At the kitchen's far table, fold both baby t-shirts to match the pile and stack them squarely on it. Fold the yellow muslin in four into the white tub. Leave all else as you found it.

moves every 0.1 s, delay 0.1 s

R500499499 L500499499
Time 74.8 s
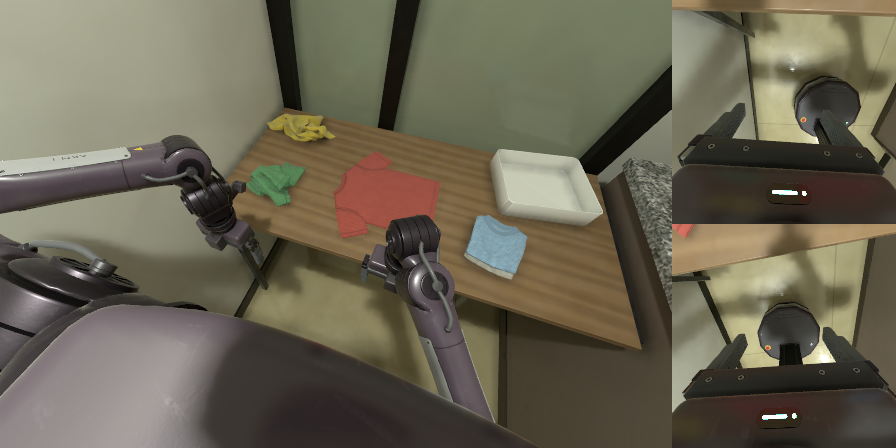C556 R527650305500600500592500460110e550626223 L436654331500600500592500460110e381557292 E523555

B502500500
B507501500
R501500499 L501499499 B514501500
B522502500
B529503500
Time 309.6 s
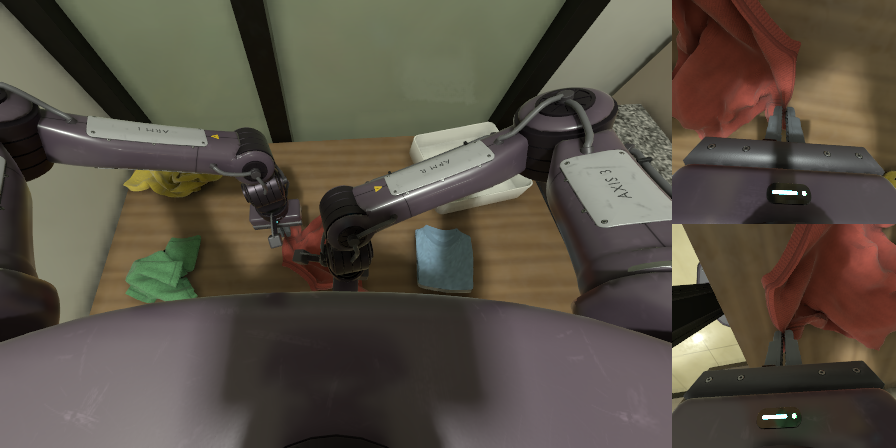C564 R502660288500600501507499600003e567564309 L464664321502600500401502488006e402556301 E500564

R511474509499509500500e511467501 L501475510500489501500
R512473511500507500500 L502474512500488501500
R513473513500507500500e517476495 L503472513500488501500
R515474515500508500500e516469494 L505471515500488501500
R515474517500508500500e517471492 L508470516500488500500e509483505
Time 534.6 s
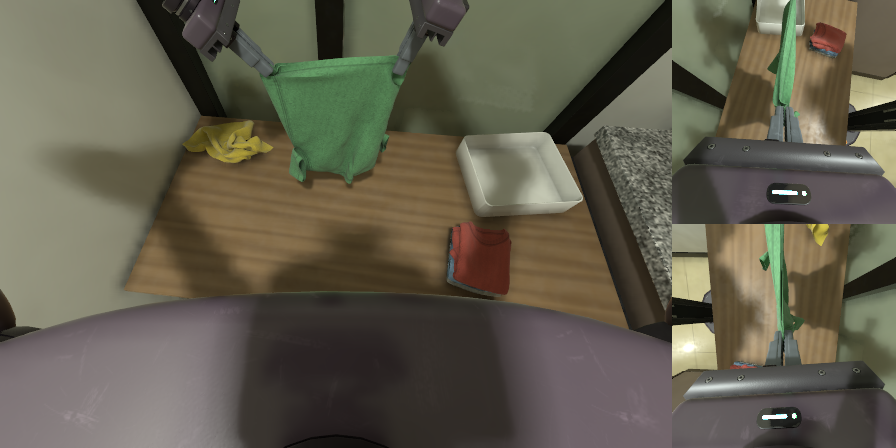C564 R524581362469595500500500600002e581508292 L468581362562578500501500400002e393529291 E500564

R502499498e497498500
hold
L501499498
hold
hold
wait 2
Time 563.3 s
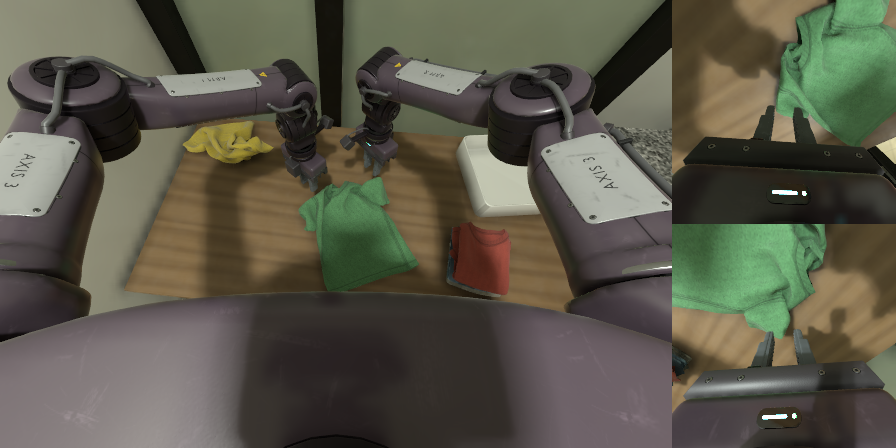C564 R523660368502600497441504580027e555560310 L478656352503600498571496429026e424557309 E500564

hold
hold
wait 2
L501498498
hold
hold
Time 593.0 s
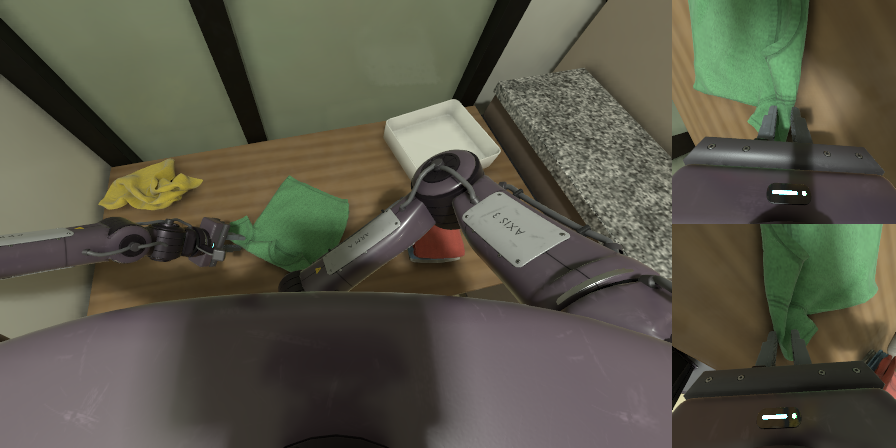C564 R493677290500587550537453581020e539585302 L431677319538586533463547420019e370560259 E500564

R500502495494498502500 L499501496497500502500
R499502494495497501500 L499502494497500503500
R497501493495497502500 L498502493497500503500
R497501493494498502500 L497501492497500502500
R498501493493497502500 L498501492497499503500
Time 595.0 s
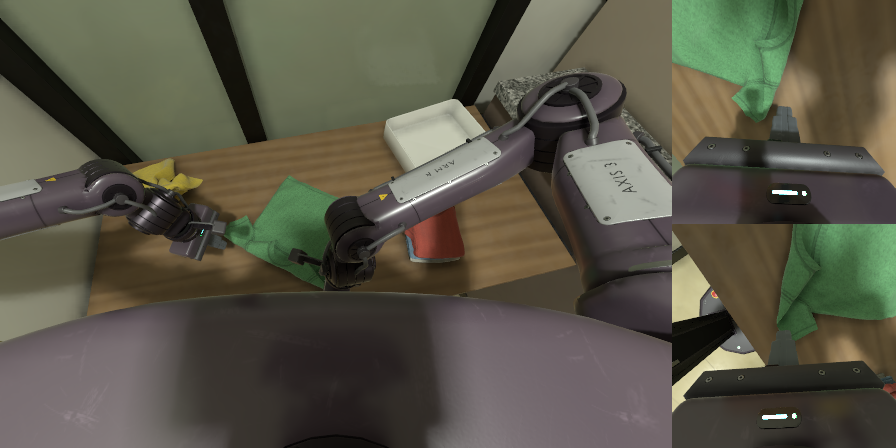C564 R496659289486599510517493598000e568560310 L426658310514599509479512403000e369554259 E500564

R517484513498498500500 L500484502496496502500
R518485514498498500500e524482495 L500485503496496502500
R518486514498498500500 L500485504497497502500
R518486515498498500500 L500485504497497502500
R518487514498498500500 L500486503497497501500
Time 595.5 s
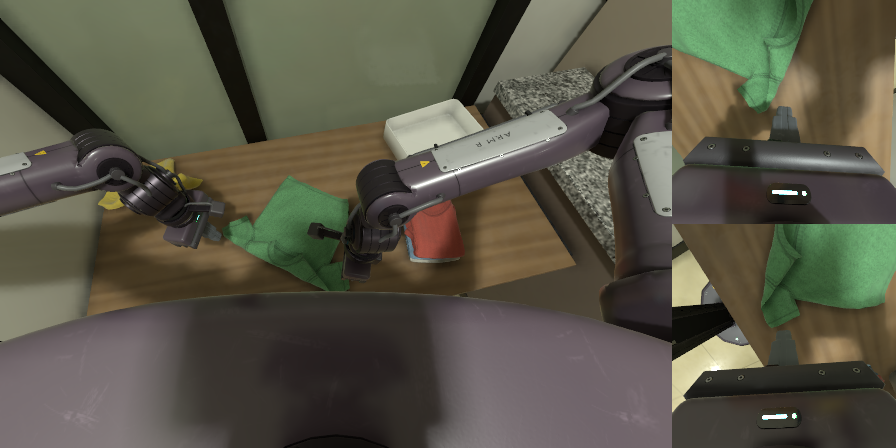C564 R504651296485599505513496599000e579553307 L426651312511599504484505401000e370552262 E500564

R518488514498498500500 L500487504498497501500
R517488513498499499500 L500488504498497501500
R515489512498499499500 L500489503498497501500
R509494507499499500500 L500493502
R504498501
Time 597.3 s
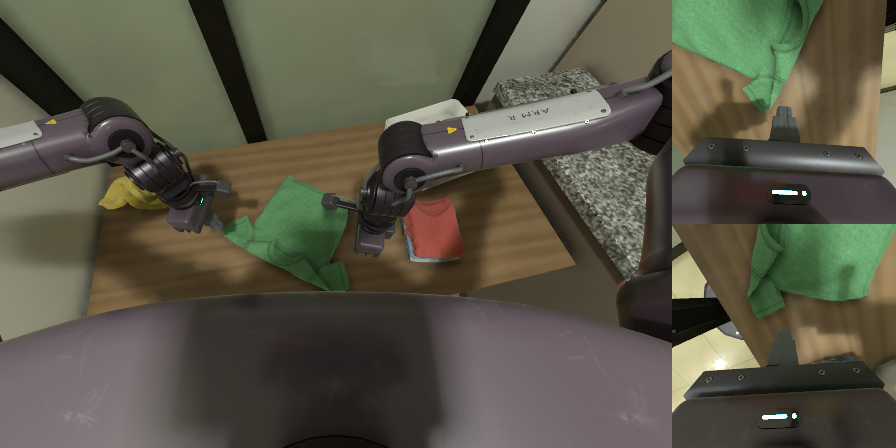C564 R508647306486599500513502599000e586549305 L429647317508600497487498401000e374551272 E500564

R470512508496506501500 L524513510496505502500
R470514507495506501500e469512509 L525514509496506502500
R471516507495506501500 L524516508495507501500
R473518507495507500500 L522518509494507501500
R475519506495507500500 L520520508494507502500
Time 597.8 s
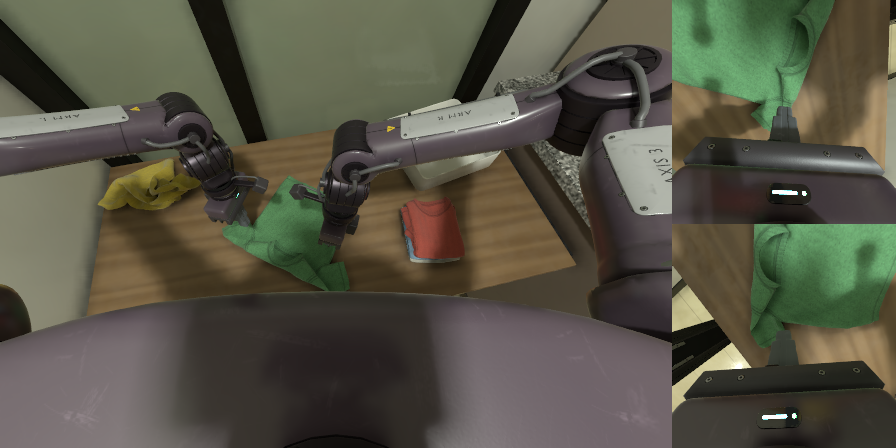C564 R491655310485598492524512596000e569555310 L442655323505599487476489404000e387554289 E500564

R479519505495507501500 L517520506495507502500
R484520503495507501500 L513520504495507502500
R488520502495507501500 L510520502495507502500
R493520500495506501500 L506520500496506501500
R497520499496505501500 L503519500496505501500
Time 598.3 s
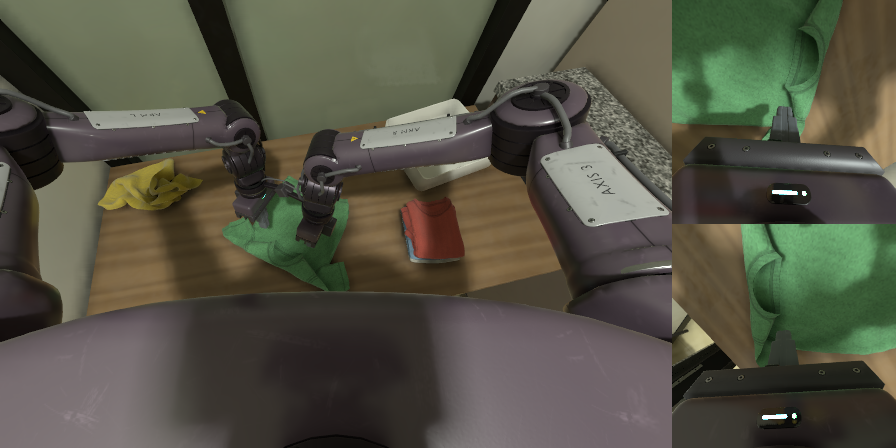C564 R480667313482597483537523590000e556567309 L450668326498597475463476410000e405562302 E500564

R499519499498503500500 L501519499498503501500
R500518499e491508498 L501519499
R501517499e492507498 L501517499
R501515500e494508497 L501514499
R501509499e496505498 L500508498
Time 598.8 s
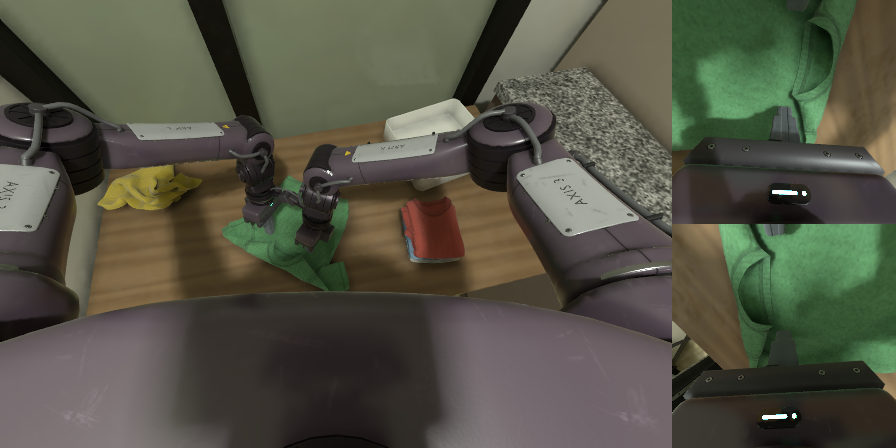C564 R479677313481596480540526588000e553571308 L451677326497596472460473412000e410567303 E500564

hold
L501500499
L501499499
hold
hold
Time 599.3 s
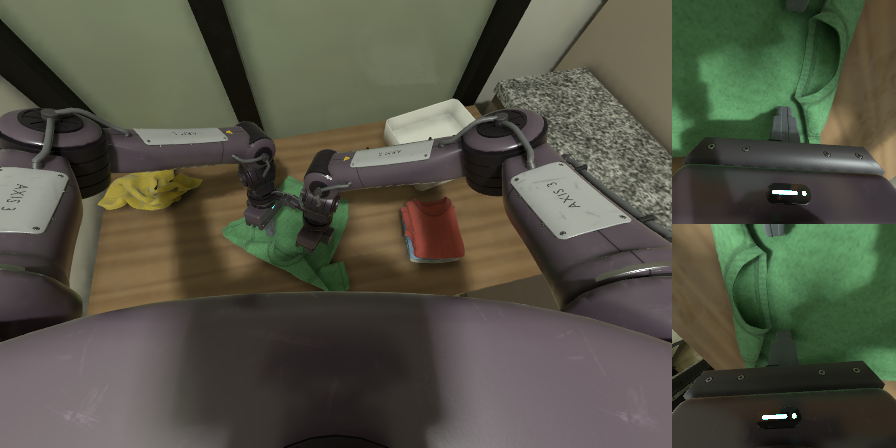C564 R479679313481596481540526588000e553573308 L450680326497596473460474412000e411568303 E500564

hold
R501498500
L500499499
R501499499
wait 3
R501501499
L501500499
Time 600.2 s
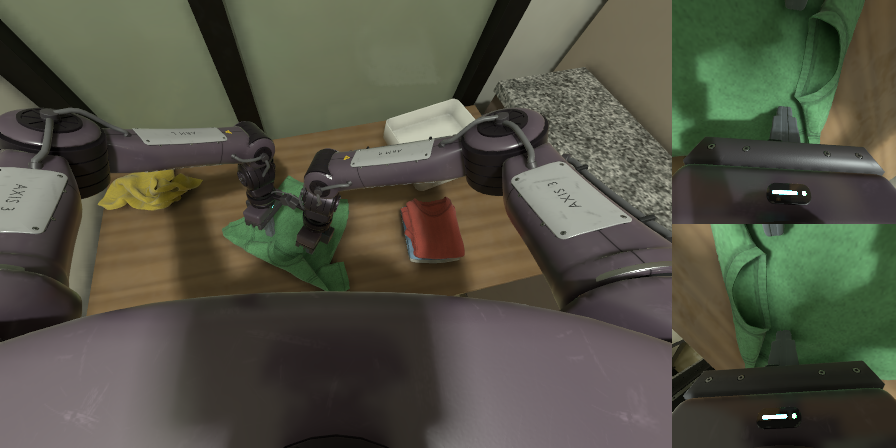C564 R479679313481596481540525588000e553573308 L450680326497596473460474412000e411568303 E500564

R500501498
R500501498 L501500498
R500502498
R500502499 L500500498
R501502499 L500501498
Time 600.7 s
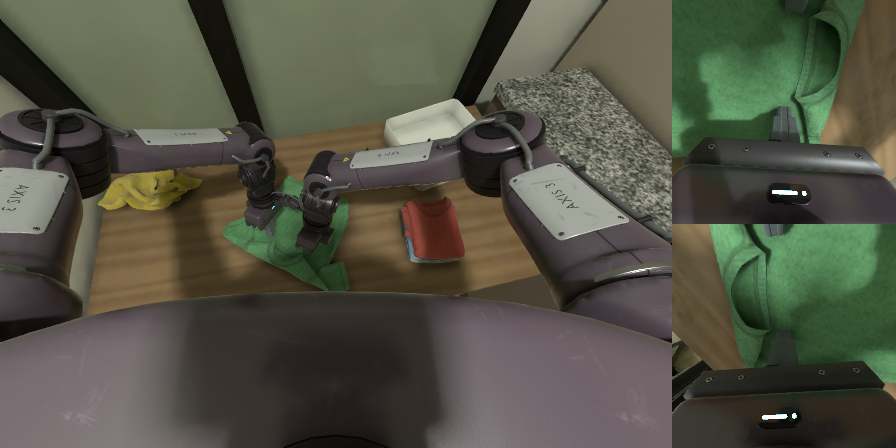C564 R479680313481596481540525588000e552573307 L450680326497596473460474412000e411568303 E500564

R501501498
L501500499
hold
hold
hold
R500500498501501500510 L500499498501501499510
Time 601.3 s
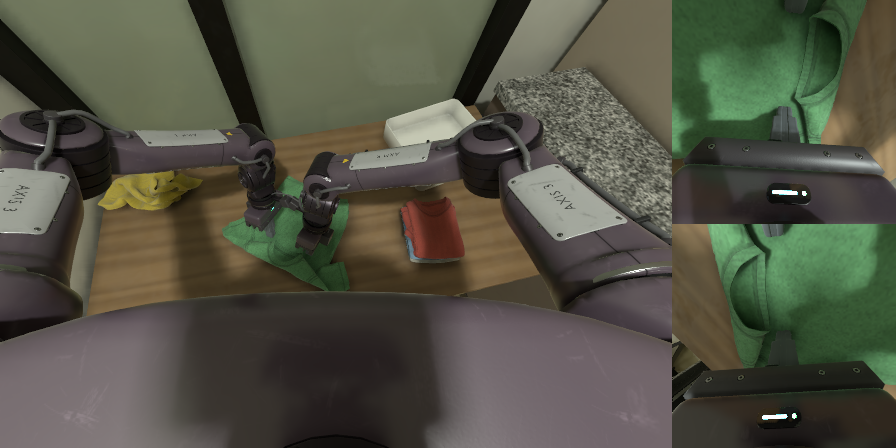C564 R479681313481596481540525588000e552574307 L450681326497596473460474412000e411569303 E500564

R499500496502501499500 L499500496503501498500
R498499493504500498520 L498500494505500498520
R498500493507500497500 L498501493507500497500
R498500494508500497530 L498503493507500496513
R499500495506500497500 L497502493506500497500
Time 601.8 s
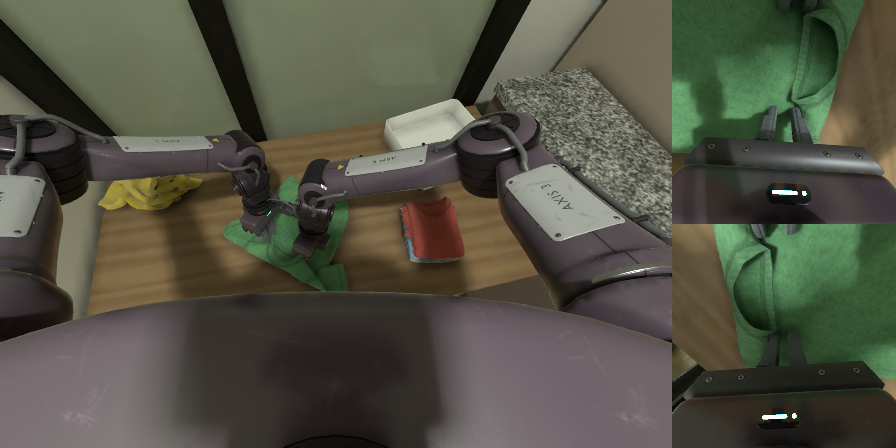C564 R477681311485598490542515590027e551574308 L449681324501598482458485411029e402567299 E500564

R499501496504500498512 L498501494505500498510
R499501495503500498500 L498501493503500499500
R499501495503500499510 L499501494502500499510
R499501494502500499500 L498500493501500499500
R499501494502500499510 L498501494501500499510
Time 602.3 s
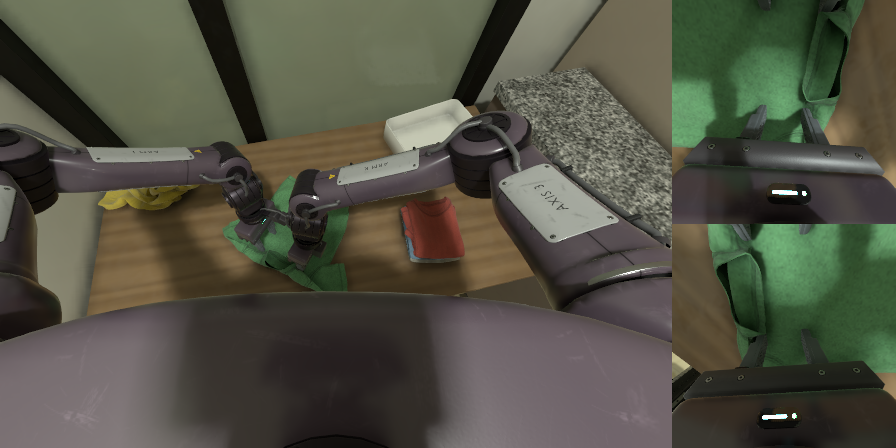C564 R476681308488599496542509590049e548574308 L448681321504599489458492410049e397567296 E500564

R498500494 L498500494501500499500
R499501495501500500510 L498501494501500500510
R498500494 L498500494501500500500
R499501494501501500510 L499500494501500500510
R498500493 L498500493
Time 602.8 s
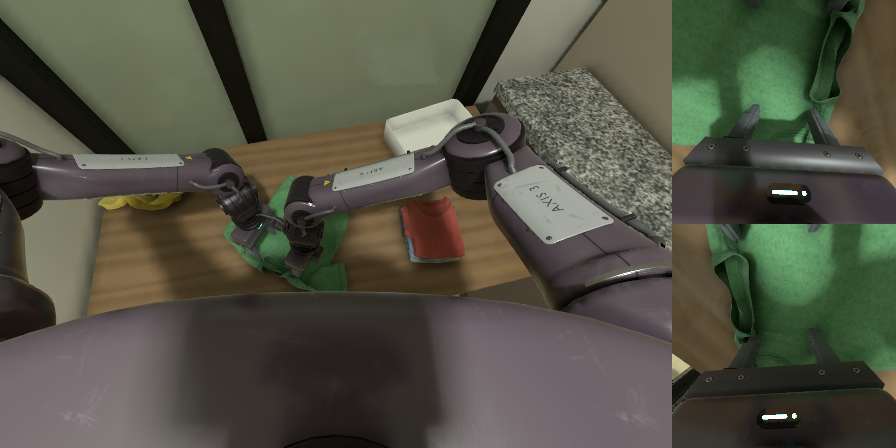C564 R475681305490599499542505590078e547574307 L447681318505599491458494410078e393566292 E500564

R499500494500500500510 L498501494500500500510
R498500494 L499500494500500499500
R498501494500500500510 L499501494500500499510
R498500494 L498501494500500500500
R499501495500500500509 L498501494500500500510
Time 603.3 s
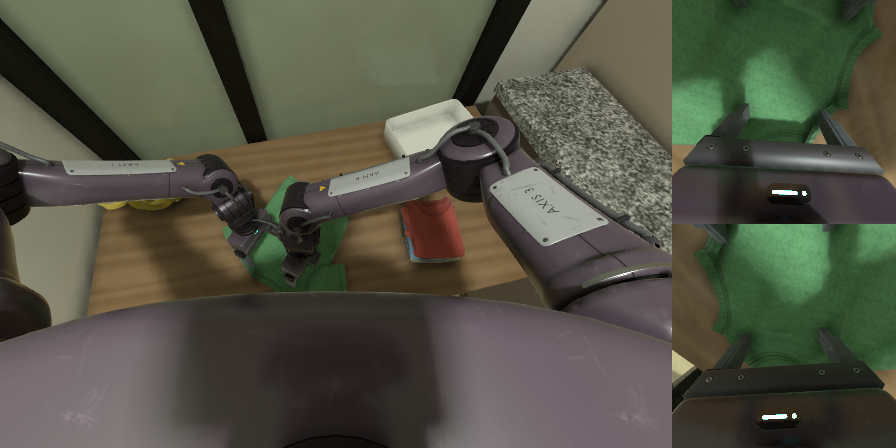C564 R474681303490600500543504590099e545575307 L446681316507599492458496409098e391566291 E500564

R499501494500500500500 L498501493
R499500495 L499501495
R500500497
hold
hold
R501498499 L500498497
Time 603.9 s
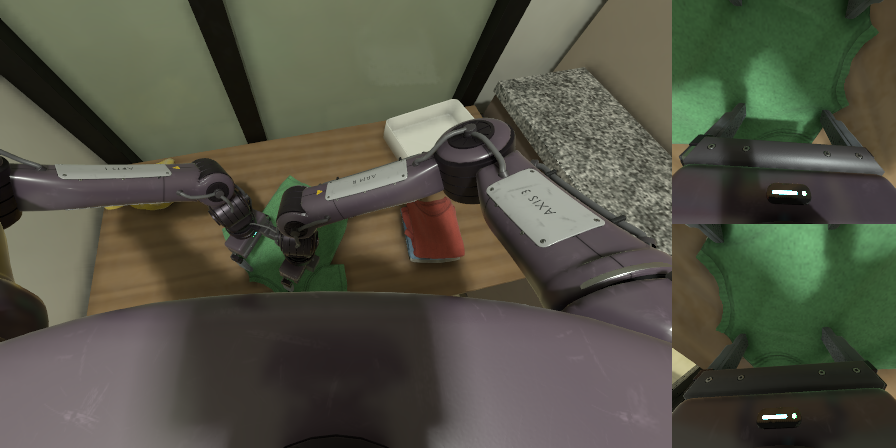C564 R473681301490600500543504590108e544575307 L445681314507600493458497409108e389566289 E500564

R502495500 L500495497
R502493501 L501493499
R502492501 L502492500
R503492502 L501492500
R504493503 L501492499
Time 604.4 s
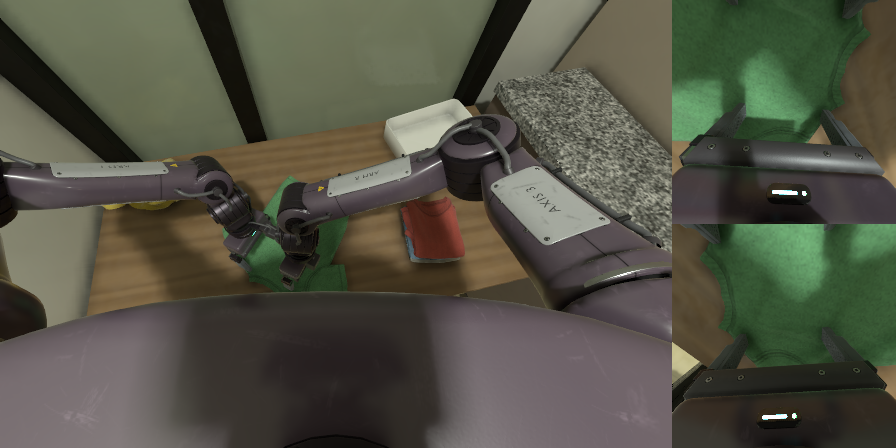C564 R474678301490600500543504590107e546574307 L445679314507599492458496409108e389565289 E500564

R504493503 L501492499
R503492503 L501492499
R504491504501499500500 L500492499501499501500
R505492505501498500500 L501492499501498501500
R506492507500494499500 L502492499500494501500
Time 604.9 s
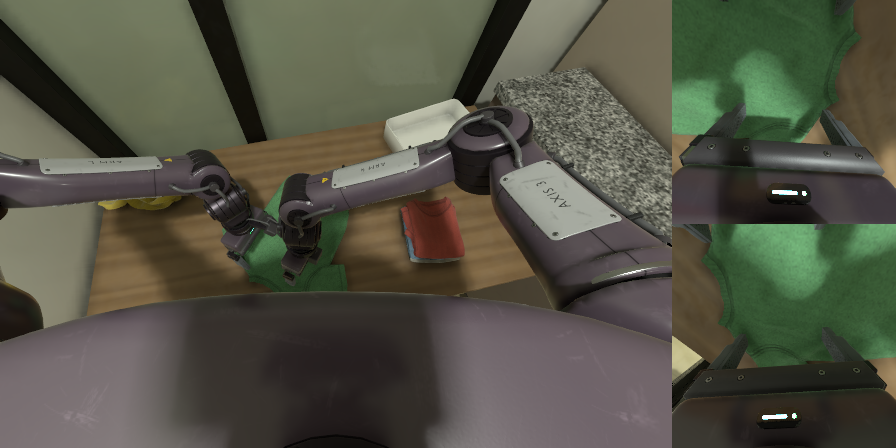C564 R475674304490600500542504591107e549571308 L445674313506600493459496409108e387563288 E500564

R508492510500490498500 L501492499501490501500
R509492513501488498500 L501492498501488502500
R510491515501487499500 L502492496501487502500
R511491519501487499500e501483504 L503492496501487502500
R513491521500487498500e501485503 L503492495501488502500
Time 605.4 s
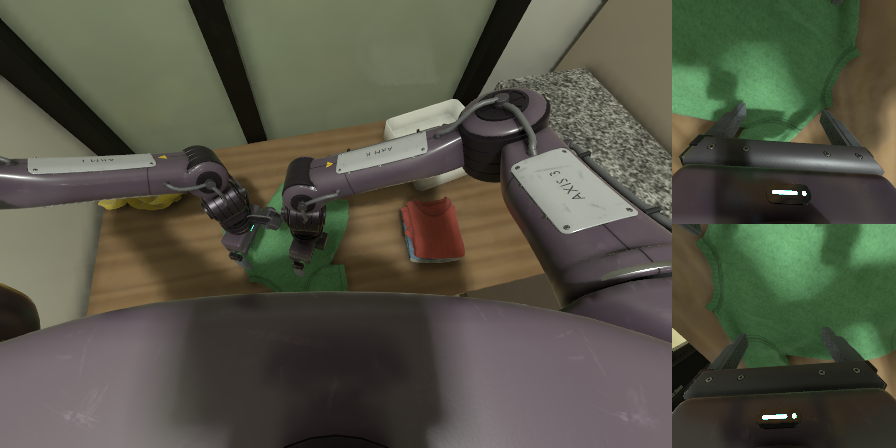C564 R480669311493600499522502597107e550564310 L445670313505600495478497402108e386563286 E500564

R513491522500487498500e502488502 L503492495501487502500
R513492523501487498500e500487502 L503492494501487502500
R512492524501487498500 L503493494501487502500
R510493523501486498500 L504494494501486502500
R508494523501486498500 L503495493501486502500
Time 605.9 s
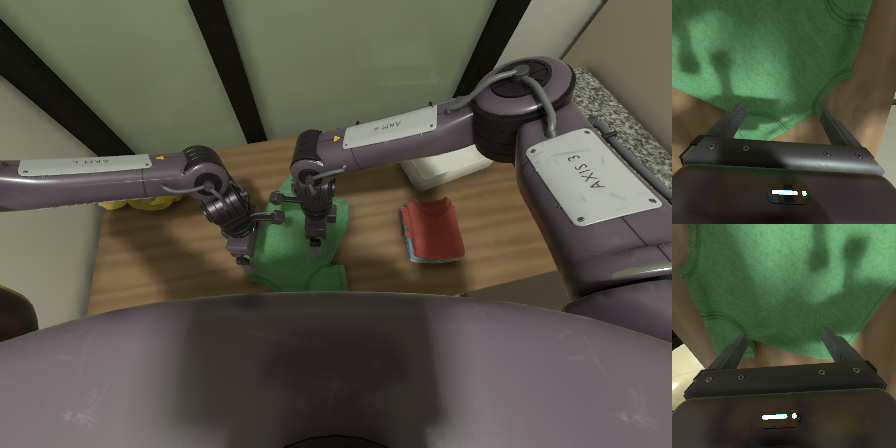C564 R485666323496600499500501600107e550558311 L446667311502600498501498400108e385562286 E500564

R506495521501487499500 L504496493501487501500
R503497518501486499500 L504498495501487501500
R501499516501485499500 L504499495500486502500e504501505
R499499515501485499500 L504499495500485501500e505500505
R499499513500484500500 L505499496500484500500
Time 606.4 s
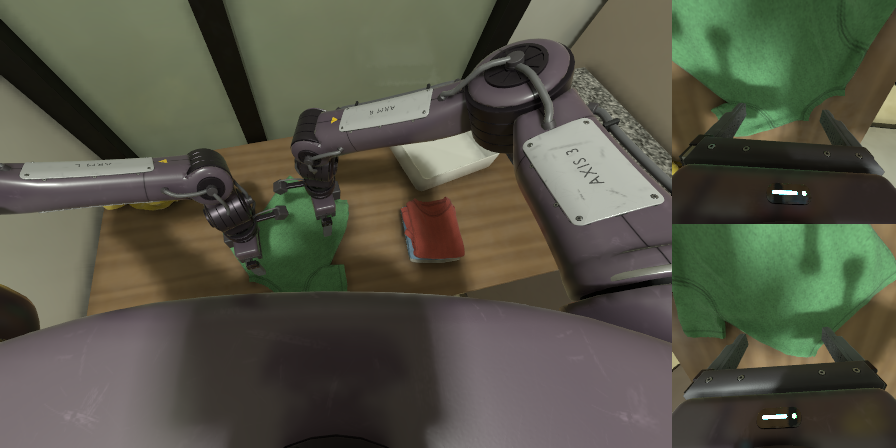C564 R488664335500600500469500595107e545554311 L448665308499600499530500405108e386563286 E500564

R498499512500484500500 L506499496500484500500
R498499511500484500500 L506499495500484500500
R498499511500485500500 L506499496500484500500
R498500511501485500500e492506497 L506500496500485501500
R497500510501485501500e493510499 L506500496500486501500
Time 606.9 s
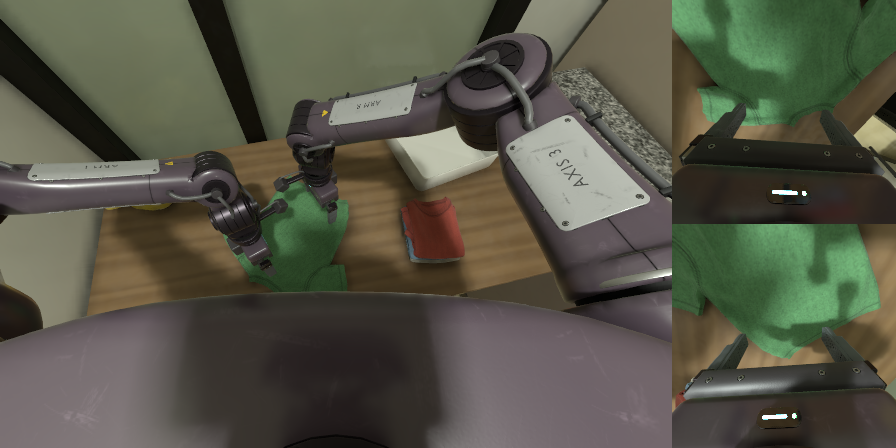C564 R486664342500600499445501583107e541553310 L451665306500600499556500417108e387565287 E500564

R497501508500486500500e490509497 L507500497501486500500
R497501507500487500500e488506497 L507500497501486500500
R496500507500487500500e489508496 L506500497500487500500
R495500506500487500500e489509495 L506499497500488500500
R496501506501488500500e489510496 L506500497500488500500
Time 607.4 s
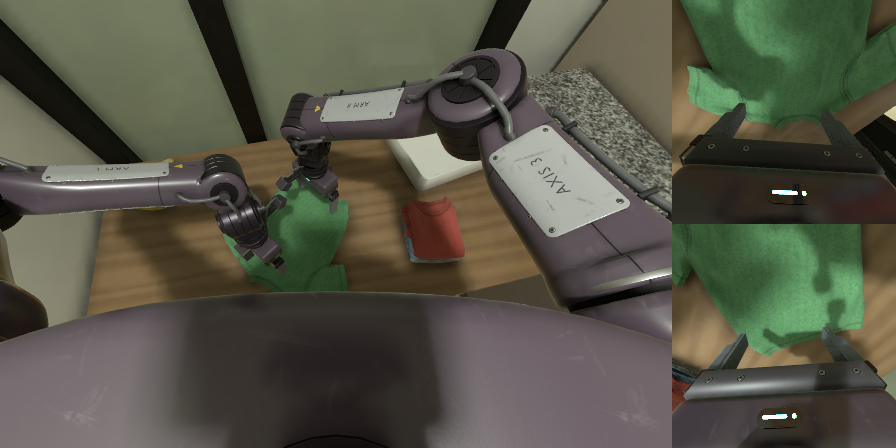C564 R484665348500600499423500563107e535558309 L454665305499600500577500436108e389567288 E500564

R495501506501489500500e488510495 L506500497500489500500
R495501504500490500500e487510494 L506500498500489500500
R495501503500490501500e487508496 L506500498500490500500
R496501503500491500500e487508494 L505500498500492500500
R498501501500495500500e490507495 L503500498500495500500
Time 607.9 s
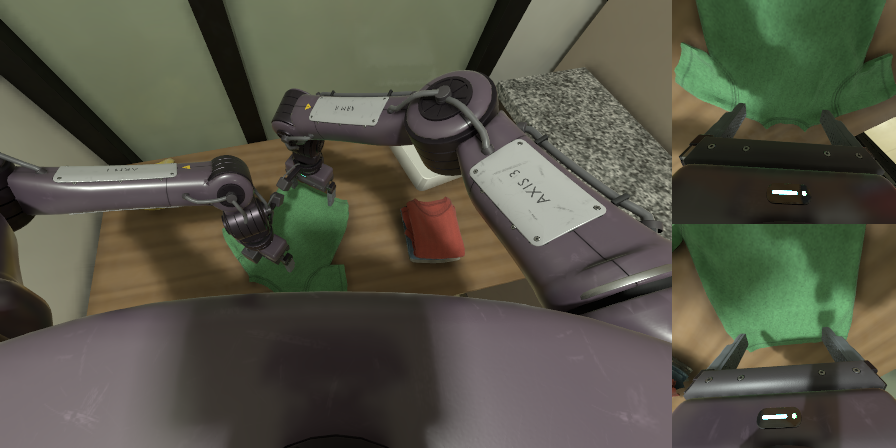C564 R480666351500600500411500546107e530562307 L457666304499600499589500454108e391569289 E500564

hold
hold
R502499498
hold
hold
R502499498
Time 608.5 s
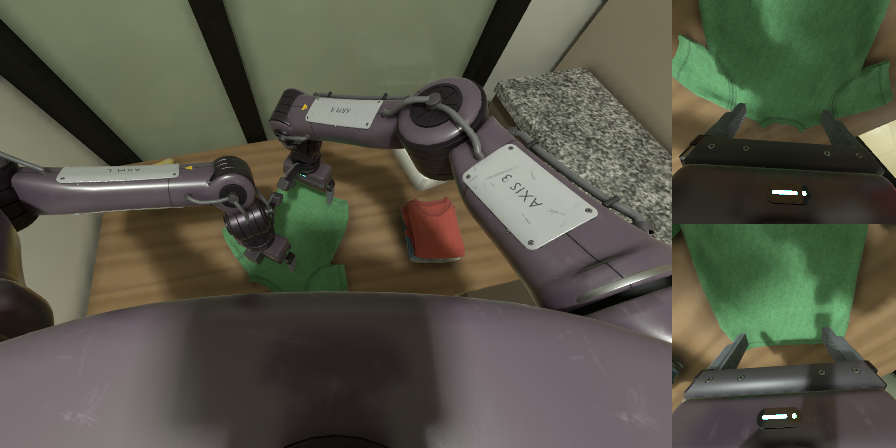C564 R480666351500600499410500543107e529562306 L457666304499600499590500456108e391569289 E500564

R502499497
hold
hold
hold
R502501499 L501501499
R502508498e497511499 L501508499e501508501
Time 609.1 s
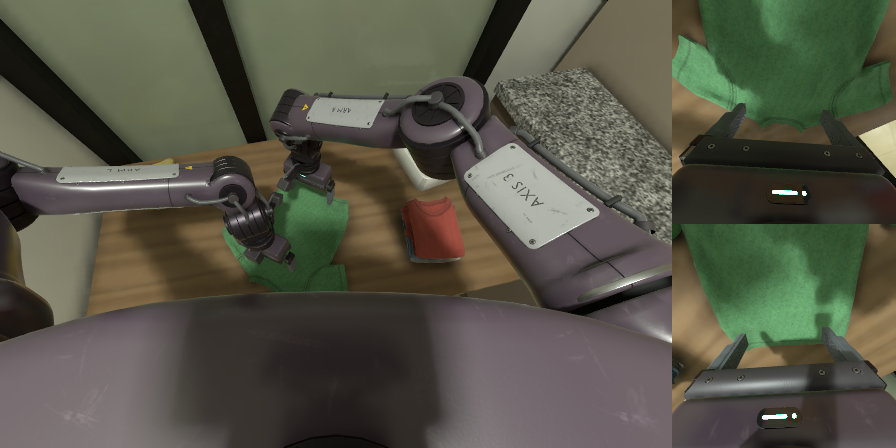C564 R480666351500600500410500544107e530562307 L457666304500600499590500456108e391569289 E500564

R501516498e498520499 L501517499e501516501
R501521498e497525499 L501521499e501522501
R501521499e497524499 L501521499e501522500
R501518498e498521499 L501519499e500520500
R502511498e498515499 L501512499e500514500
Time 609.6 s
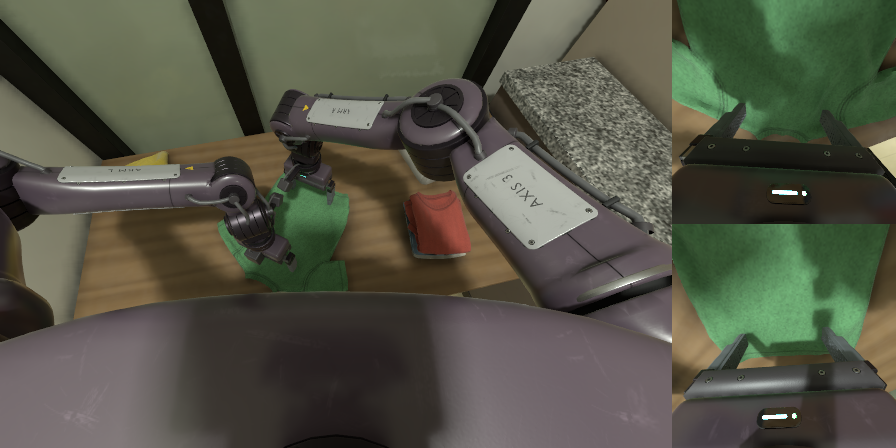C564 R480666351500600499410500544107e530561306 L457666303499600499590500456108e391568289 E500564

R502503499e497506499
hold
hold
hold
R501505499 L500504500
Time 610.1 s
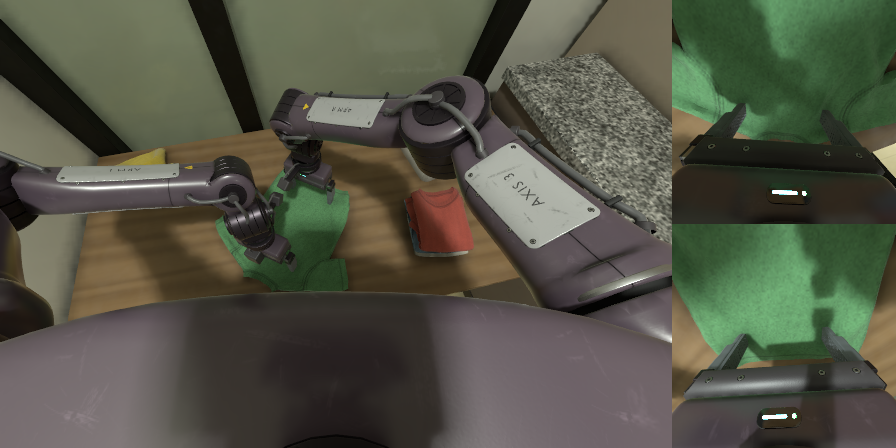C564 R480666351500600500410500543107e530562307 L457666304500600499590500456108e391569289 E500564

R502508499501500500500 L500507500501500500500
R502505498 L500505500
hold
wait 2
L501500499
R501501499
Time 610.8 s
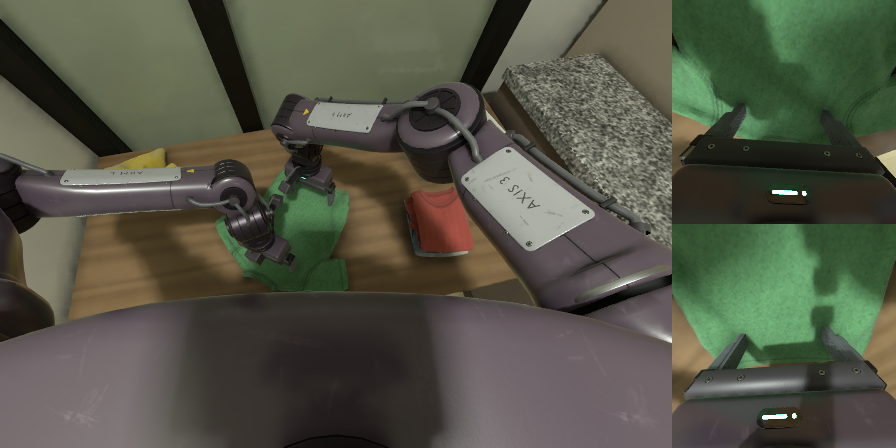C564 R480668351500600500410500543107e529563306 L457668304500600500590500456108e391570289 E500564

R501502498 L501501499
R501501498 L501501499
R501501499 L501501499
R501502498 L501501499
R501502498 L501502499
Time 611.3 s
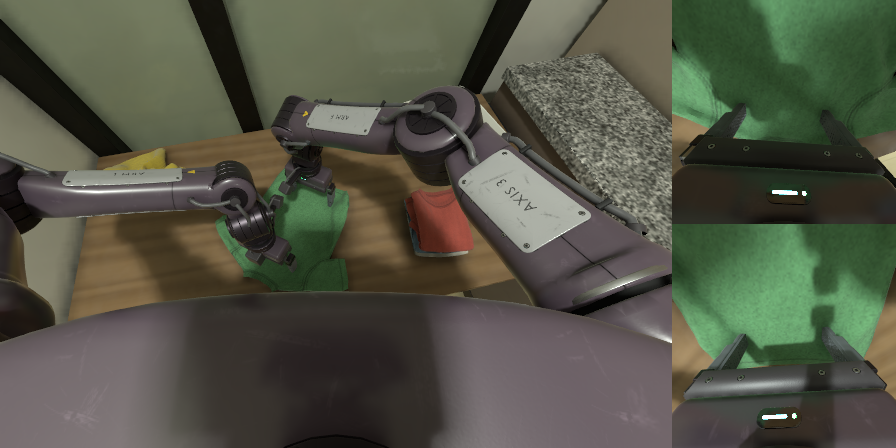C564 R480669351500600500410500544107e529564306 L457669304500600500590500456108e391570289 E500564

hold
L501502499
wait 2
R502502498500501500500 L500502499500501500500
R506502496500505501500 L498501501500504500500
R511501494500509501500 L496501502500508500500
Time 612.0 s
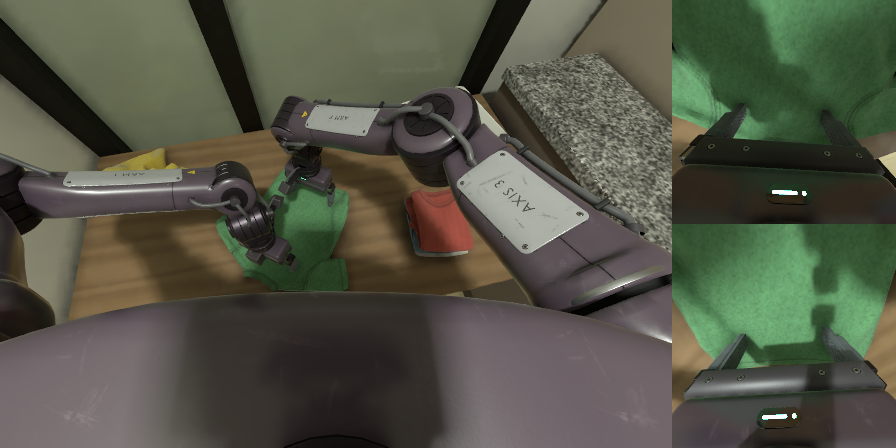C564 R480669352500600500410500544107e528564306 L457669304500600500590500456108e391570289 E500564

R513502492500511501500 L495502503500511500500
R513502492500511501500 L495502504500511501500
R513502491499511500500 L494501504500511501500
R512502491500511500500 L494501505500511500500
R512502490500511501500 L494501505500511500500
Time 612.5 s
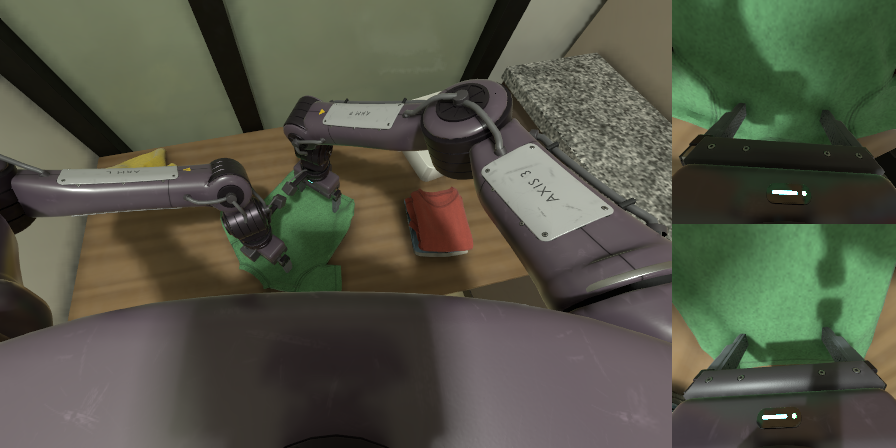C564 R486669348500600500421500562107e539564309 L454669307500600500579500438108e389569288 E500564

R512502490500511501500 L495501505500511500500
R512502490500511500500 L496501505500511500500
R512502490500511500500 L496501506500511500500
R511502489500512500500 L496501506500511500500
R510502489500512500500 L496501506500511500500
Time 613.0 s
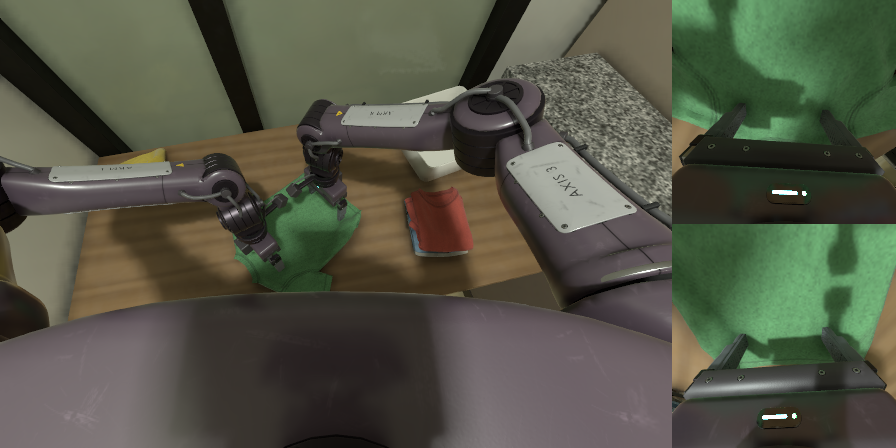C564 R492669344500600500436500576107e548565310 L452669310500600500565500424108e389567288 E500564

R510502489500511501500 L496501506500511500500
R510503488500511501500 L497501507500511500500
R510503488500511500500 L497501507500511500500
R509503488500511500500 L497502507500511500500
R508502488500511500500 L498501507500511500500
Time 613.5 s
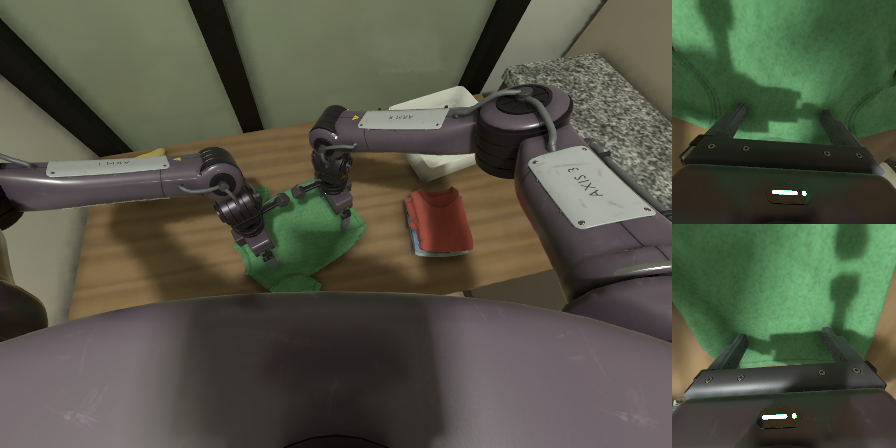C564 R495669339500600500451500587107e555566310 L450669313500600500549500413108e389566289 E500564

R508503487500511500500 L499501507500511500500
R508503487500511501500 L499501508500511500500
R508502487500511501500 L499501508500511500500
R507503487500511500500 L500501508500511500500
R506503486500511500500 L500501508500511500500
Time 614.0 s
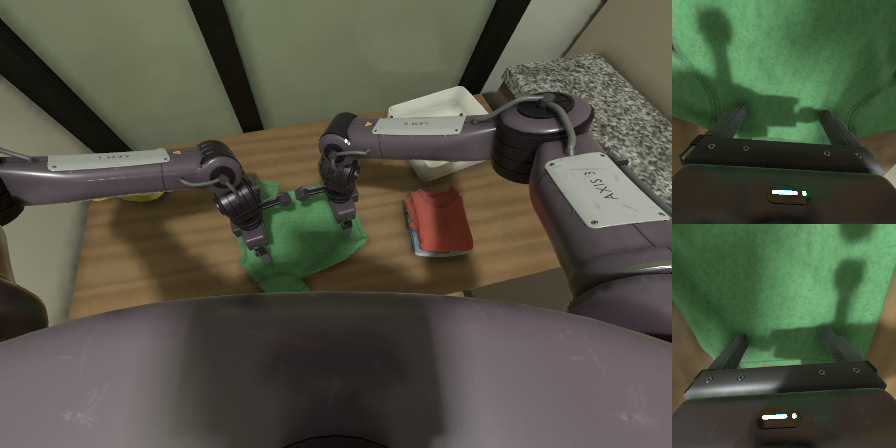C564 R499669333499600500472500596107e562568309 L449669318500600500528500404108e390565290 E500564

R506502486500512500500 L501501508500512500500
R506503486500512500500 L501501508500511500500
R505503487500511500500 L501501508500511500500
R504502487500510500500 L502501507500510500500
R503502491500507500500 L501501504500507501500
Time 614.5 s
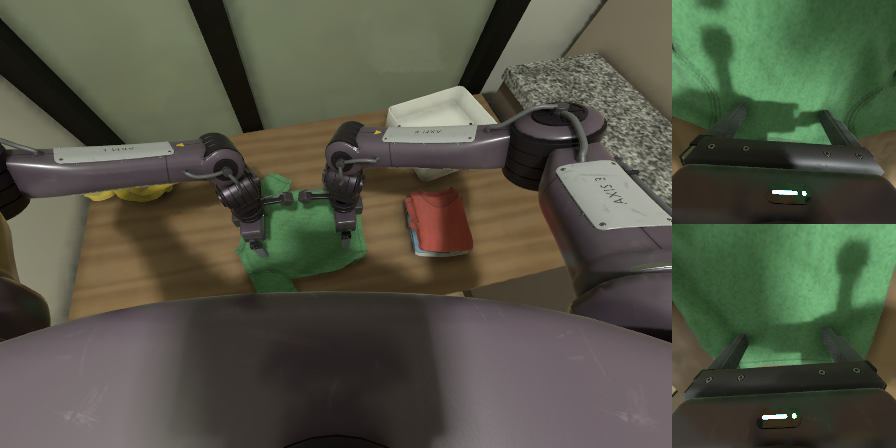C564 R501669327499600500491500600107e566570308 L449669322500600500510500400108e391564292 E500564

hold
L500501500
hold
R502502498500500500490 L500501499500500500490
R502499498500500500490 L500498499500500500490
R502494498500500500490 L500494499500500500490
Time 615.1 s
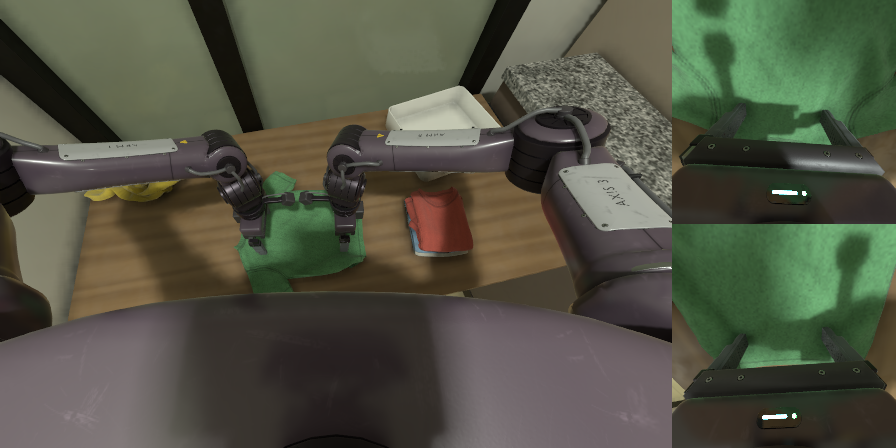C564 R502669325499600500496500600107e568571307 L449669323500600500504500400108e392564292 E500564

R501491499 L501490500
R500489499500500500490 L501488499
R501488499500500500492 L501488499500500500492
R501488499501500500460 L501489499500500500460
R501490499500500500463 L501489500500501500460
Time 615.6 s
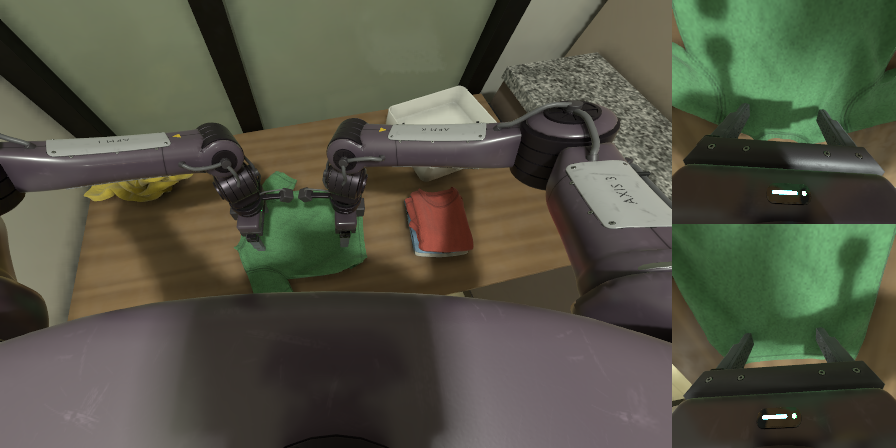C564 R502664325499600500496500600087e569568308 L449664323500600500504500400098e391562292 E500564

R502491501 L501489503500503500460
R503491505 L502490509500506500500
R504491509e499487503 L503490514500507500460
R505491513e495482505 L504489520500507500500
R506491515501501499500e498485503 L504489525501507500500
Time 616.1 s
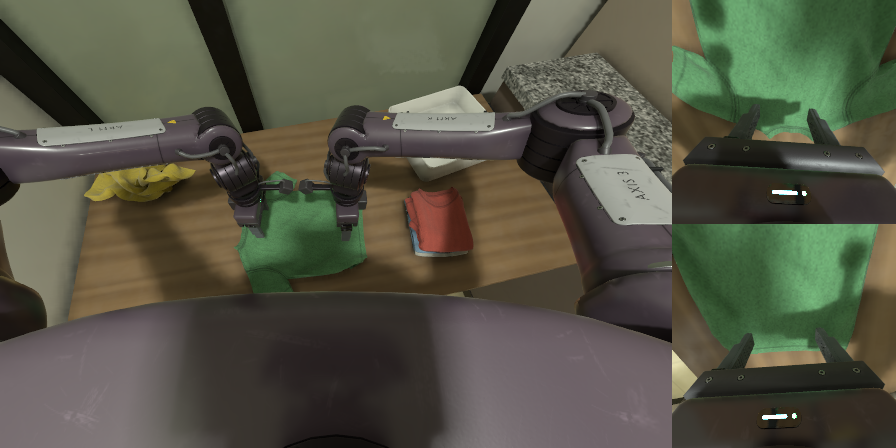C564 R503659328499600500496500600076e569563309 L450658328500600500495500400058e393559294 E500564

R508492517 L505491528501507500500
R508494518 L505492530500507500500
R507495519 L505493529500508500500
R507497518500500500473 L505495527500508500474e520494514
R506498515499500500500 L505498524500507500500
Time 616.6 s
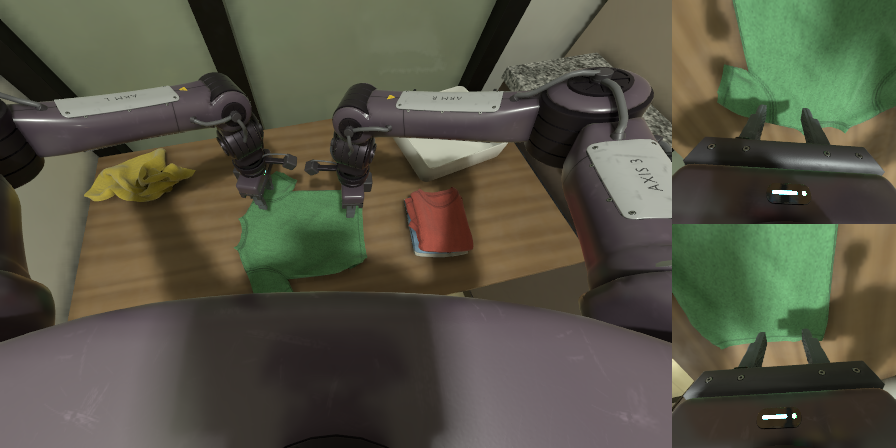C564 R506656337500600500497500600050e569560309 L452654343501600500482500402050e399557299 E500564

R505499513498500500500 L505499521500507500500
R504501513498500500500 L504501518500506500500
R504502512498500500500e487496503 L504502518500506501500
R504503511e489493502 L504504517500506501500
R504502511499500500500e488496502 L504504516500506500500
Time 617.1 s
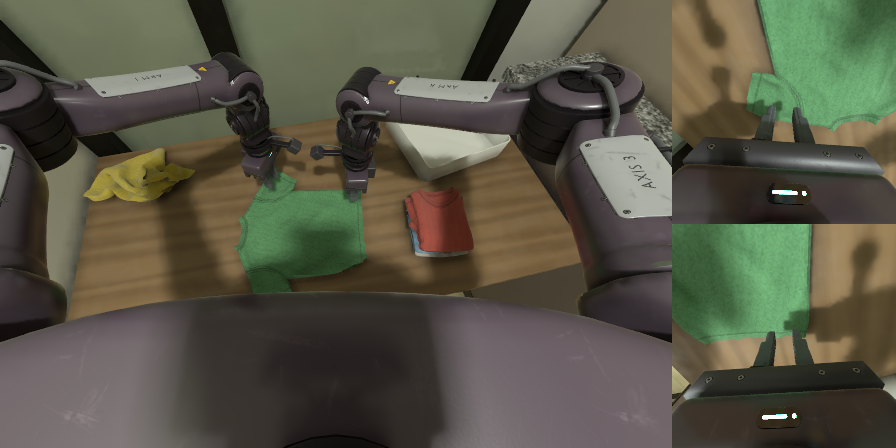C564 R509656345500600497497503600023e565558310 L454655355500600499469499405024e409556304 E500564

R504503510498500500500e488501501 L503505514500505500500
R503504510e488503501 L503505513501505500500
R503504508499500500500 L503506511500505500500
R503503506499500500500 L503505509500504500500
R501502503 L502503505
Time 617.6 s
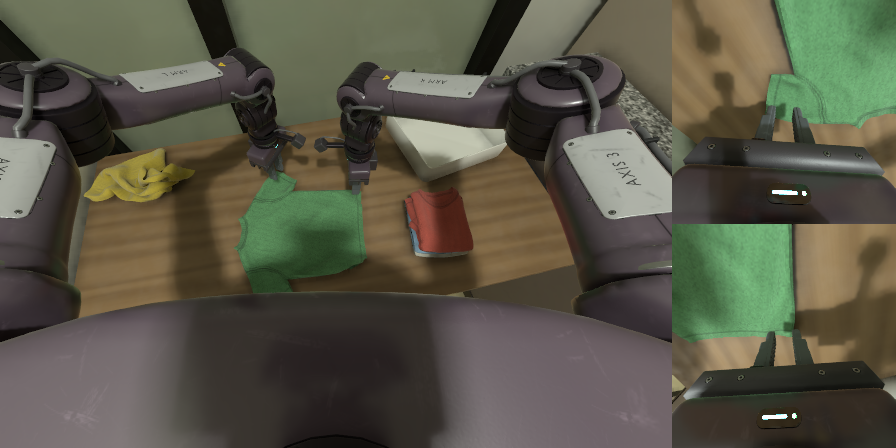C564 R510659352500600494497506600023e560558310 L456658364500600498459498409024e420558308 E500564

hold
hold
R501499498
R501501498 L500500499500501500500
R500508497500502500500 L498506502499504501500
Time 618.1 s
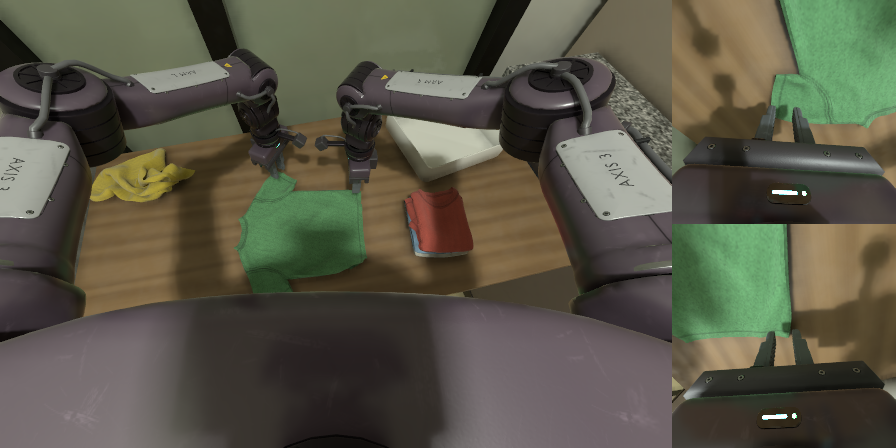C564 R510659353500600493497507600023e559559311 L456659365500600499458499409024e420558308 E500564

R500516497500503500500 L497513505499506502500
R500519497500503500500 L498518504499505501500
R501518498 L499519501499504500500
R500510498 L499512499
hold
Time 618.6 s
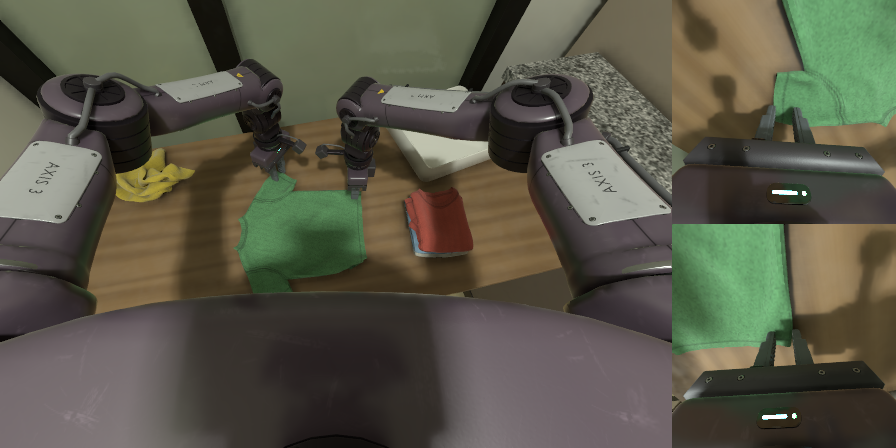C564 R510667352500600493501507600023e557563310 L455667367498600496451496413024e427563309 E500564

R501499498500500500500 L500499497501500501500
hold
hold
hold
R500499499
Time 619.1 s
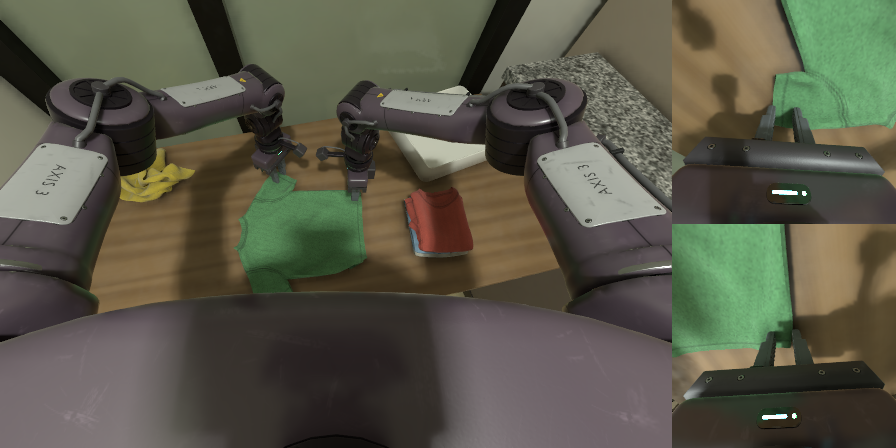C564 R510668352500600493501507600023e557564310 L455668367498600497450496413024e428563309 E500564

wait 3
R501500499 L500500498
R501501499 L500501498
R501502498 L500502498
R500503498 L500503498
R500503498 L500503498
